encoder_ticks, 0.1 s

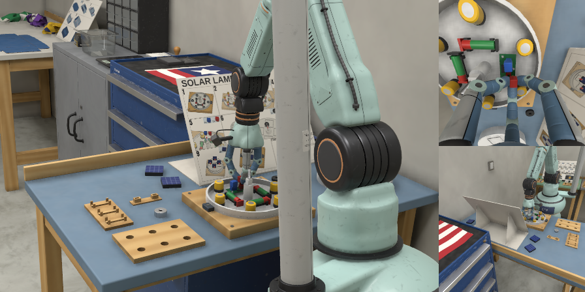R joints 14 21 119 5 32 18, 390 -104 63, 0 0 -100, 81 -58 0, 7, tips 0 -11 145, 12 10 146, -7 5 145. Torso joints 256. Base. Camera -664 842 655, 73 -60 -34, -62 -78 4
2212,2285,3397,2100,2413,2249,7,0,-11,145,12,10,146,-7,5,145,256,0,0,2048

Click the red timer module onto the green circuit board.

2211,2266,3428,2097,2377,2252,0,0,-2,140,-1,-1,138,6,-3,137,256,0,0,2048
